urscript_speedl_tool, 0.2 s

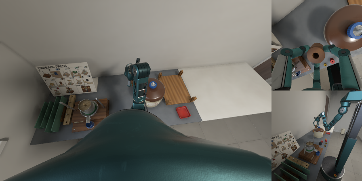R -21 525 382, -2 98 20, 61 17 -78, 46, tips 0 -32 152, 25 15 152, -28 16 152. Base. Camera 819, 0 87 50, 100 0 0

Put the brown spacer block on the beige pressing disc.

speedl(in_tool([-0.184, -0.149, -0.014, 0.06, -0.10, -0.53]), a=5)
rq_move(202)
set_thumb([0.000, 0.000, 0.000])
set_index([0.000, 0.000, 0.000])
set_middle([0.000, 0.000, 0.000])
set_base([0.000, 0.000, 0.00])
